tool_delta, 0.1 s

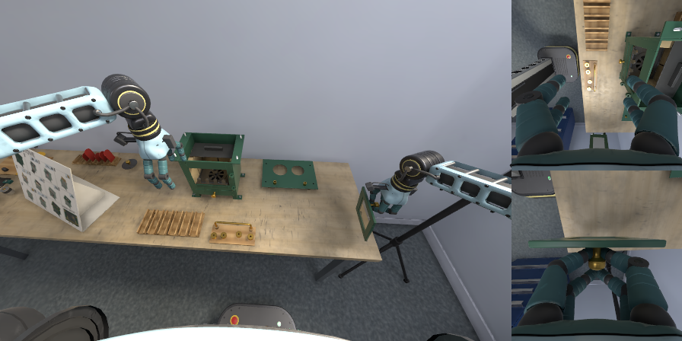R 427 576 314, 0 100 0, 9 0 100, 0, tips 19 -5 129, 19 6 129, -19 6 130, -19 -5 130. L -241 400 335, 4 100 0, 6 0 100, 83, tips 18 49 131, 19 -50 131, -19 -50 131, -19 50 131. Base. Camera 783, 0 77 64, 100 0 0

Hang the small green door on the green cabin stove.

R509496487500501519500t500506497i500490495m500485492r500514492 L479494514498480502478t500487500i500511500m500512500r500488500 B500500500
